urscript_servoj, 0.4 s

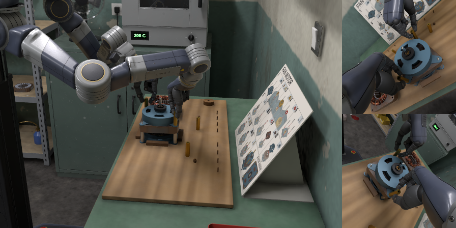R joints 12 70 -60 44 91 -95 -89, 549 -51 127, 0 -1 -100, -46 89 -1, 5, tips 15 32 124, 16 60 124, 7 45 63, -10 42 56, -22 41 51. L joints 27 36 -71 115 8 -100 50, 436 54 127, 0 0 -100, -100 4 0, 6, tips 15 -32 124, 16 -61 125, 7 -45 63, -10 -43 56, -22 -42 51. Torso joints 644. Base. Camera 659 -1272 643, -9 92 -39, 99 11 2
servoj([0.2097, 1.2163, -1.0436, 0.7727, 1.5900, -1.6603, -1.5549]) # right
rq_move(243) # right
set_thumb([0.015, 0.032, 0.124]) # right
set_index([0.016, 0.060, 0.124]) # right
set_middle([0.007, 0.045, 0.063]) # right
set_ring([-0.010, 0.042, 0.056]) # right
set_little([-0.022, 0.041, 0.051]) # right
servoj([0.4643, 0.6281, -1.2456, 2.0126, 0.1348, -1.7449, 0.8732]) # left
rq_move(240) # left
set_thumb([0.015, -0.032, 0.124]) # left
set_index([0.016, -0.061, 0.125]) # left
set_middle([0.007, -0.045, 0.063]) # left
set_ring([-0.010, -0.043, 0.056]) # left
set_little([-0.022, -0.042, 0.051]) # left
set_torso([0.644])
set_base([0.000, 0.000, 0.0000])

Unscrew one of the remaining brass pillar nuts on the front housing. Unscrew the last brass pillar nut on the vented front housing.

servoj([0.4825, 1.0101, -1.0943, 1.3326, 1.2321, -1.2779, -0.5671]) # right
rq_move(238) # right
set_index([0.016, 0.061, 0.124]) # right
set_middle([0.007, 0.045, 0.065]) # right
set_ring([-0.010, 0.042, 0.057]) # right
set_little([-0.022, 0.040, 0.052]) # right
servoj([0.7475, 0.7494, -1.2651, 1.9179, 0.8492, -1.3875, -0.0597]) # left
rq_move(233) # left
set_thumb([0.014, -0.030, 0.124]) # left
set_index([0.015, -0.063, 0.125]) # left
set_middle([0.006, -0.043, 0.071]) # left
set_ring([-0.010, -0.041, 0.060]) # left
set_little([-0.021, -0.040, 0.056]) # left
set_base([0.000, 0.000, -0.0001])
